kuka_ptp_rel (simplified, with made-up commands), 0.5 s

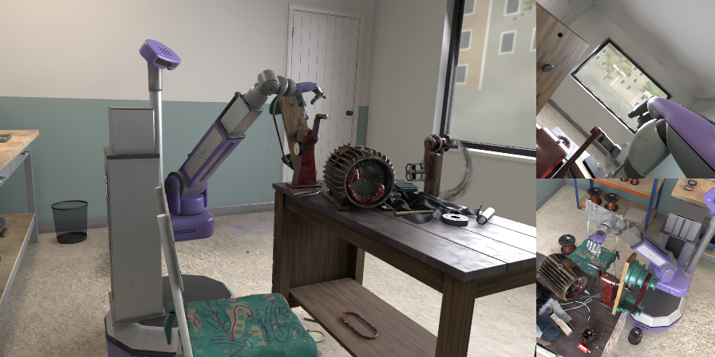R joints 63 134 116 66 -82 -45, 460 -347 1114, 66 2 -75, 74 10 66, 66, tips 15 -10 122, 16 103 119, 6 38 91, -9 32 82, -20 34 78. Torso joints 275. Camera -339 -1652 1130, 41 89 -19, 91 -42 3

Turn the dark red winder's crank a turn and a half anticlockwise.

PTP_REL {A1 -1.15, A2 -1.15, A3 -4.2, A4 -0.70, A5 1.23, A6 -0.70}
GRIP(48.0)
SET_thumb({thumb_x -0.2, thumb_y 14.5, thumb_z 0.1})
SET_index({index_x -0.8, index_y -10.3, index_z 2.1})
SET_middle({middle_x -0.6, middle_y -0.8, middle_z -1.9})
SET_ring({ring_x -0.1, ring_y -0.4, ring_z -1.7})
SET_little({little_x 0.3, little_y -1.2, little_z -4.4})
